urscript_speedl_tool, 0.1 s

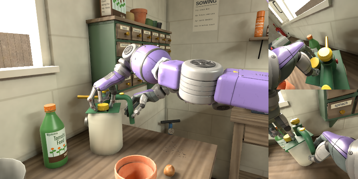R -20 246 699, -53 71 -46, -65 0 76, 24, tips 15 27 125, 21 66 126, 4 67 125, -12 67 122. L -124 191 643, -13 99 10, 87 7 49, 47, tips 16 -15 124, 24 -77 126, 6 -77 125, -10 -42 60. Camera 388, 0 20 98, 100 2 0

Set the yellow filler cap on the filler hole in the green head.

speedl(in_tool([0.000, 0.000, 0.000, 0.00, 0.00, 0.00]), a=5) # right
rq_move(192) # right
set_thumb([0.000, 0.000, 0.000]) # right
set_index([0.000, 0.000, 0.000]) # right
set_middle([0.000, 0.000, 0.000]) # right
set_ring([0.000, 0.000, 0.000]) # right
speedl(in_tool([0.000, 0.000, 0.000, 0.00, 0.00, 0.00]), a=5) # left
rq_move(133) # left
set_thumb([0.000, 0.000, 0.000]) # left
set_index([0.000, 0.000, 0.000]) # left
set_middle([0.000, 0.000, 0.000]) # left
set_ring([0.000, 0.005, 0.012]) # left
